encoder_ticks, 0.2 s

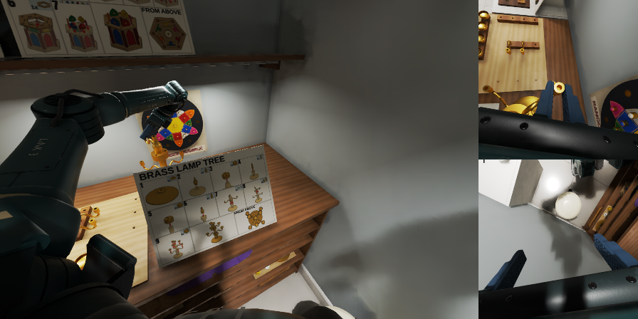R joints 157 70 -125 100 -64 115 -151, 349 -401 416, -1 0 -100, 0 100 0, 110. L joints 107 53 -114 56 -115 112 119, 461 603 281, -40 59 -70, 82 57 1, 15. Torso joints 411. Base. Head 25 35. Camera 109 37 556, 74 35 -57, 42 -91 0
3831,2847,625,3190,1319,3361,333,110,3263,2653,755,2691,738,3323,3405,15,411,0,0,2048,2333,2447

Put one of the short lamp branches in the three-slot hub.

3831,2847,625,3190,1319,3361,333,110,3264,2654,755,2695,737,3323,3409,0,411,0,0,2048,2331,2447
